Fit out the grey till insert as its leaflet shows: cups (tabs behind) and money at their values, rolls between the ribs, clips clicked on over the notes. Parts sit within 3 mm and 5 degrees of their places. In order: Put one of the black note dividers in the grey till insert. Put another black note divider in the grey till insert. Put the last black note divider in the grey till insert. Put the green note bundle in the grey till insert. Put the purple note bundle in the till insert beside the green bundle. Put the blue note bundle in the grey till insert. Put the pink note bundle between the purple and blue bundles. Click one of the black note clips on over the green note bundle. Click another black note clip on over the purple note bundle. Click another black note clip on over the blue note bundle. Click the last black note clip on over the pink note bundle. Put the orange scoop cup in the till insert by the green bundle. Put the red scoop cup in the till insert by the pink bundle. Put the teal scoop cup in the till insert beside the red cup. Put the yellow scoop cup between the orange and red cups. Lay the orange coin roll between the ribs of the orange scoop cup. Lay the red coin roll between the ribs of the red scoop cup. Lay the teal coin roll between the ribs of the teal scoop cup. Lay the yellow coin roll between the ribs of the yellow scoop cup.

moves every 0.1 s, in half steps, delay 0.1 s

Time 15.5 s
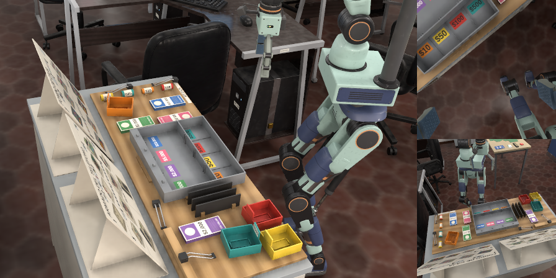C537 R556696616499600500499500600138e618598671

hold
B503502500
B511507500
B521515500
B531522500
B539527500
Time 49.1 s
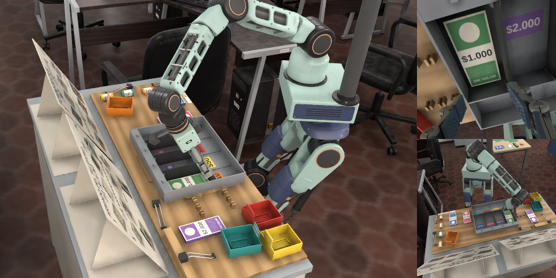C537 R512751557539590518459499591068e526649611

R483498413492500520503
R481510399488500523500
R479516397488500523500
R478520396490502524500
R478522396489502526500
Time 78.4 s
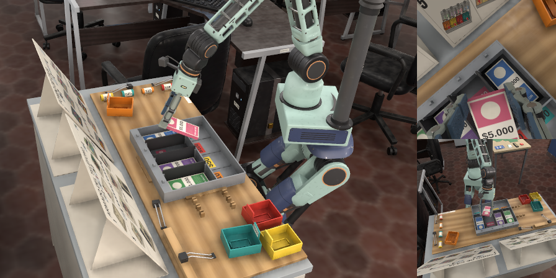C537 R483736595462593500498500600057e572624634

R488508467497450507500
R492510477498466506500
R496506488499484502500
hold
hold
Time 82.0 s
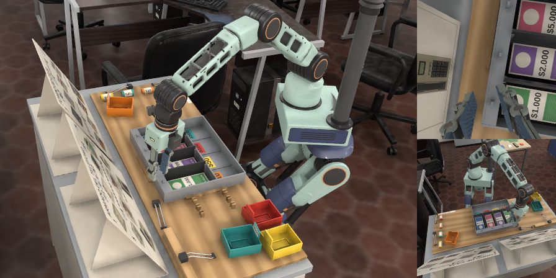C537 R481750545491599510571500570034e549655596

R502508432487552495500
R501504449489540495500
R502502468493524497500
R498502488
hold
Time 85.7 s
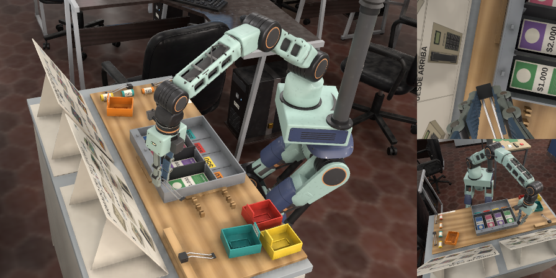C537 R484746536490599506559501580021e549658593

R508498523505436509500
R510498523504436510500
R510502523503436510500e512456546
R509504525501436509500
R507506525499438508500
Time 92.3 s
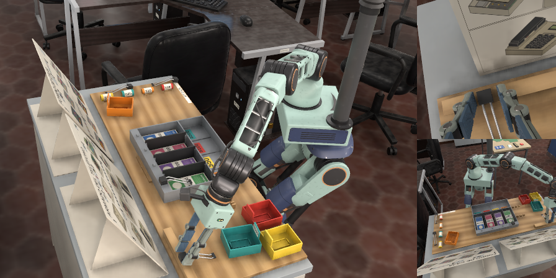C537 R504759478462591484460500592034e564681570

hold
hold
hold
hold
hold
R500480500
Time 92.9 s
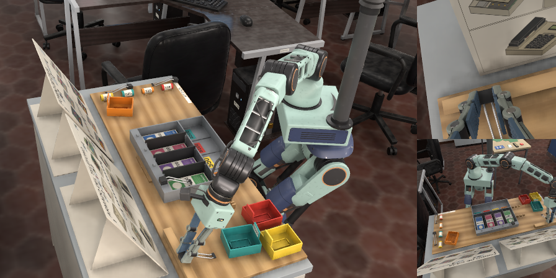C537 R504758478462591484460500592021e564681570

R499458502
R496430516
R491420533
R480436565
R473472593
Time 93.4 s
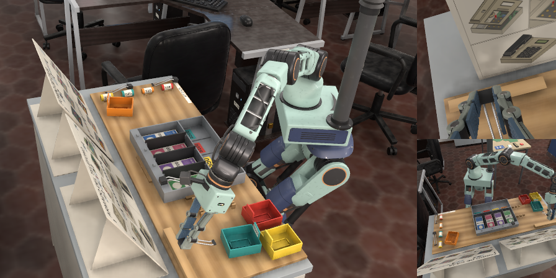C537 R503745482462591483460500592021e564671573

R468492606e484410578
R469496608
R470500606
R470500606
R469498608
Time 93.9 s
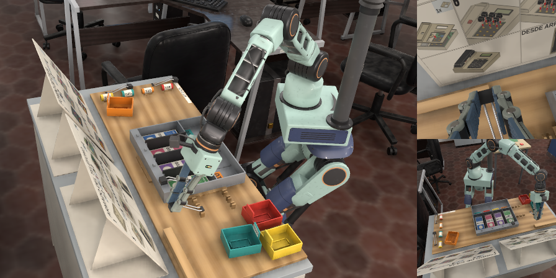C537 R495741509462591483460500591021e561648593

R469498608
R469498608
R468498606
R468498606
R467500608
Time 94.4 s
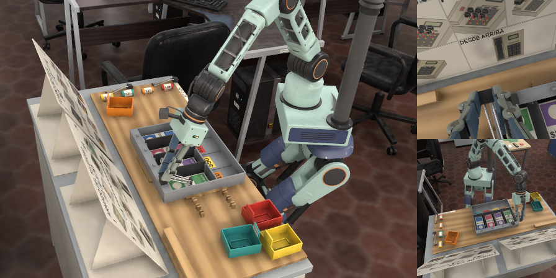C537 R486741539462591483460500591021e561636611

R470510600
R471522592
R483532558
R491536527
R497526507
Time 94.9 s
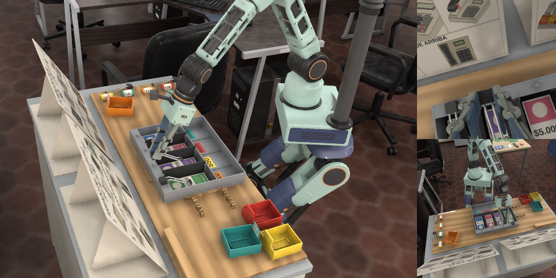C537 R479745563462591483460500591021e560632623

hold
hold
hold
R501512503500498500500
R500522504
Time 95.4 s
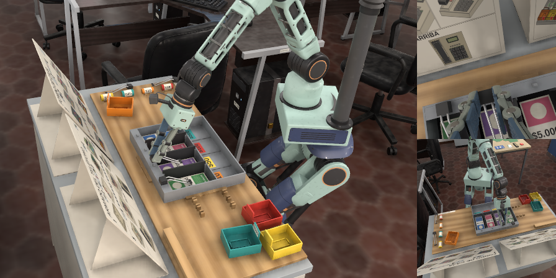C537 R479748564462591484460500592021e559633622

R499522502
R500516500
R500514500
R500518500
R500518500
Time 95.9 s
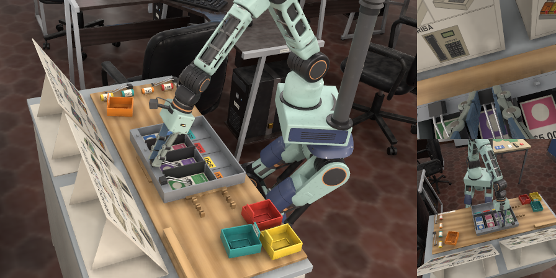C537 R479753565462591483459500591021e557635620

R502522501
R502524501
hold
R500516500
R500508500
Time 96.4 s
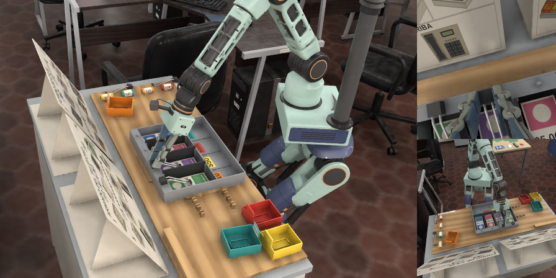C537 R479754565462591483459500591021e556635620

R500502500
R500500500
R500498500
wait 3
R500498500501500498511
hold
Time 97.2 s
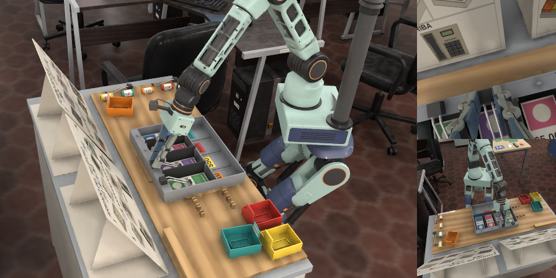C537 R479754565462591483459500591021e556635620

hold
hold
R500498500
R500486500
R500472504500502500500
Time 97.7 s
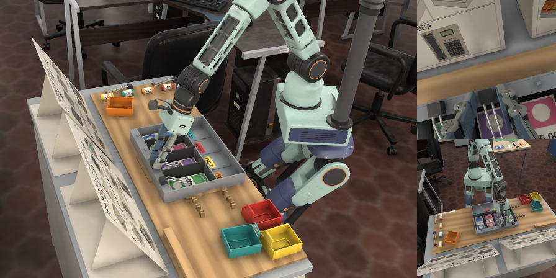C537 R479754565463591484459500591032e556635620

R502460527501516498500
R504456554502532494503
R507474578505548489500
R508496596503560486500
R507508600502562486500
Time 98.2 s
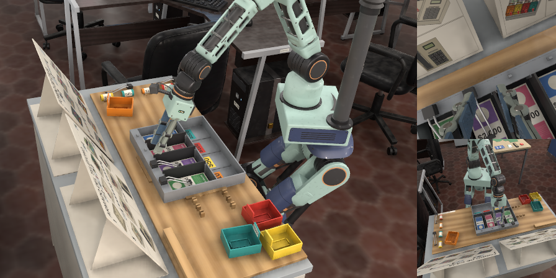C537 R480745576464593493481500598035e562631624

R509508605500566485500
R509508605499566487500
R509508605497564486500
R508508603495564487500
R507508604494564489500
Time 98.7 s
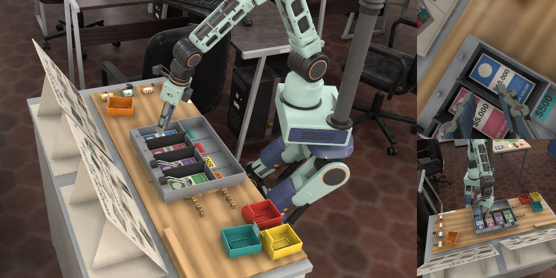C537 R482747603478597509540500592035e563629627

R509508601492562488500
R510508603491564490500
R508508603490564492500
R509508601488564493500
R509508601488564493500
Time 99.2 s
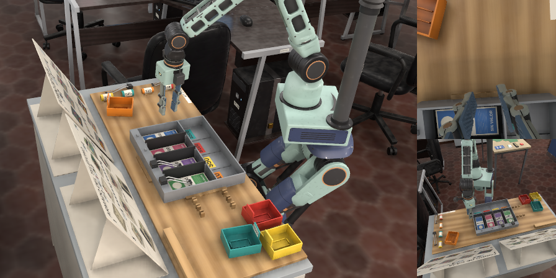C537 R485749632494599509586501552035e560629634

R507508600487564495500
R507508600488562497500
R507508600487562499500
R508508603487564501500
R508508603488564504500e495504550
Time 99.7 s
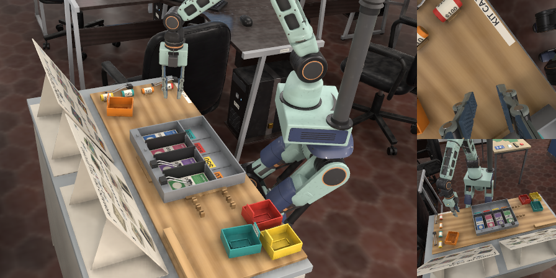C537 R487751659500600497600500493035e556630644

R508508603487564505500e497504549
R506506602488562508500e495506543
R506506602490564509500
R508508598490562509500
R507508600492562510500
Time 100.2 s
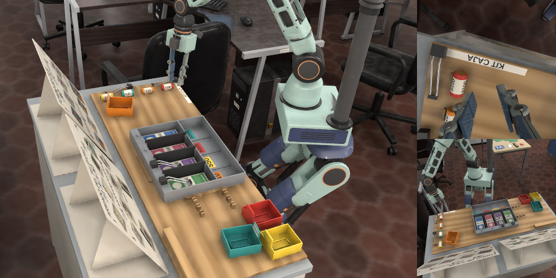C537 R489753687489599487578501437035e555632657

R504506590494556510500
R504504571494544509500
R504504549498530506500
R502502527501516503500
hold
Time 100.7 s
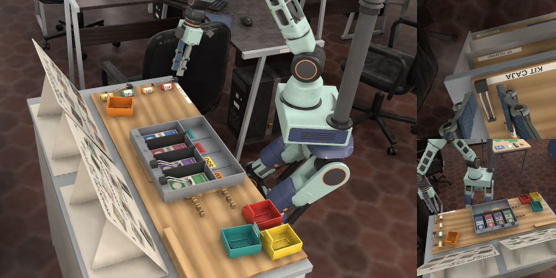C537 R491755709476596489541500409035e554634665

hold
R500500500500500500500
R500504500
R496518498500498500500
R495532496500496500500
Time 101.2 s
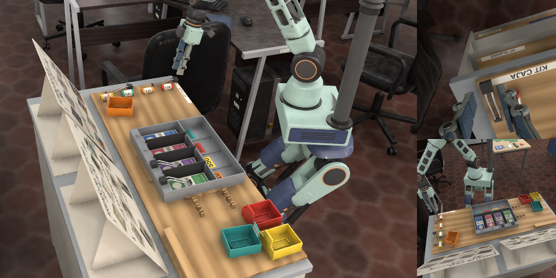C537 R491755710475596490539500408035e554634666

R493542497500496500500
R491542496
R493530497
R497512497
hold
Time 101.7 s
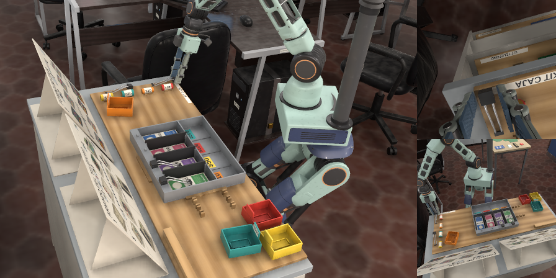C537 R489765709476596489541500409035e549638668

hold
hold
R500500500500500500477
hold
hold
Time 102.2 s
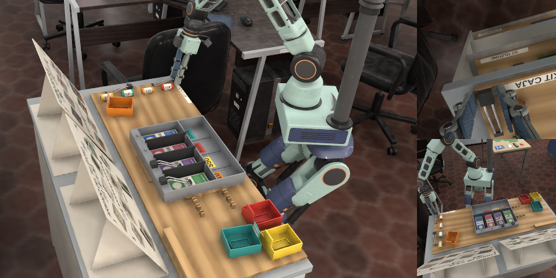C537 R489765709475596489541500409030e549638668

hold
hold
hold
hold
hold
R500482500
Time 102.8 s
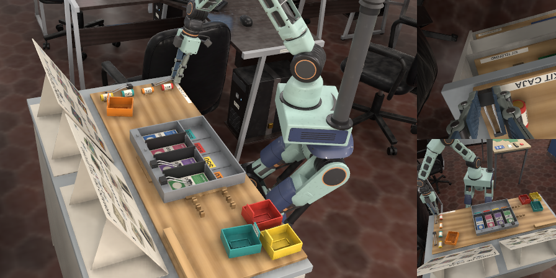C537 R489765709475596489541500409021e549638668

R498462499
R499434493500494500500
R496414483501486498500
R489430457502466496500
R484460433502446494500
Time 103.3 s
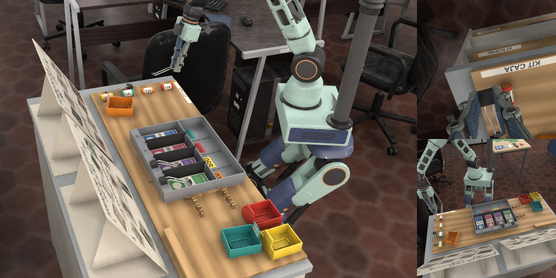C537 R488749706476596488548501412021e555633664

R480482421502434494500
R481494419504434495500
R480502421503434497500
R480500421503434497500
R480500421503434497500
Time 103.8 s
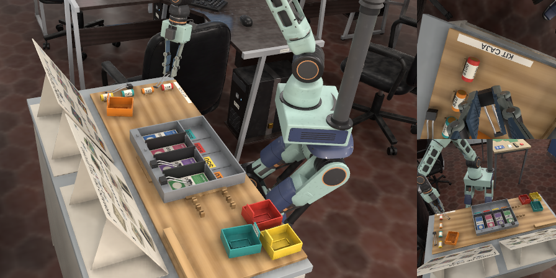C537 R483746685491598482590500456021e554633659

R481500419504436500500
R481500419504436500500
R480498423504436500500
R480500423504434502500
R482502423504436502500
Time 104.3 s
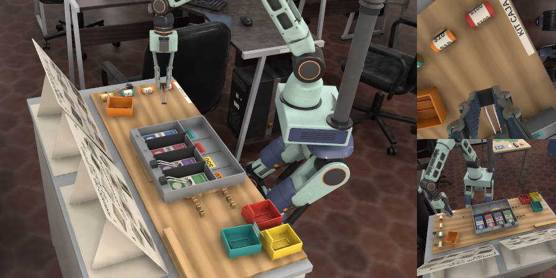C537 R477746663503599485599500517021e550635653

R482500422506436502500
R480500421505434504500
R480498423503436503500
R480500423503436503500
R480500421502436505500
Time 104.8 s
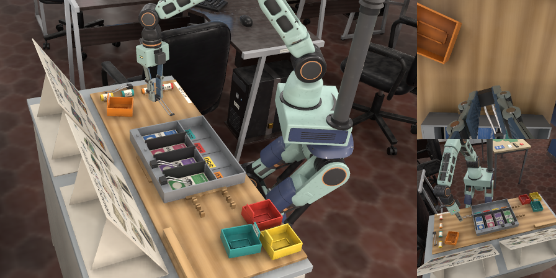C537 R472746642508599493570500571021e546638646

R480500421502434505500
R480498423501434507500
R480500423501436507500
R480502421500436506500
R479506420500436506500
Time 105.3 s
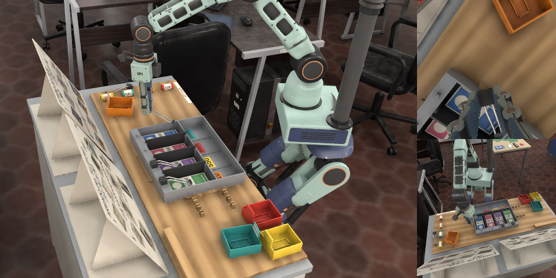C537 R466746620505600500514500599021e542641639

R481512425500438506500
R482516428498440506500
R485516442498452506500
R491514464498470504500
R496506483499486502500
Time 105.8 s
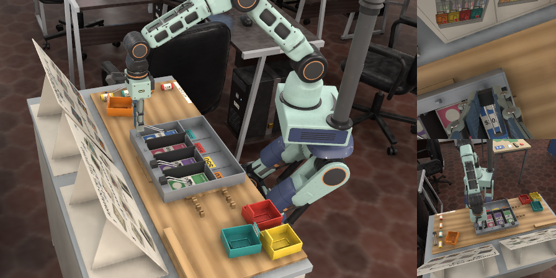C537 R461749602500600501463499593021e537647633

hold
R500500500
hold
R500502500
R499508502
R497516503
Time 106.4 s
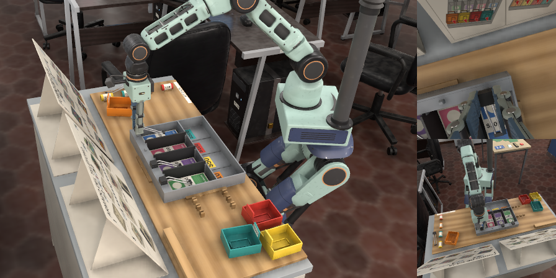C537 R461750601500600501460499592021e536648632

R497518501500498500500
R498514499
R500514500
R500518500
R500518500
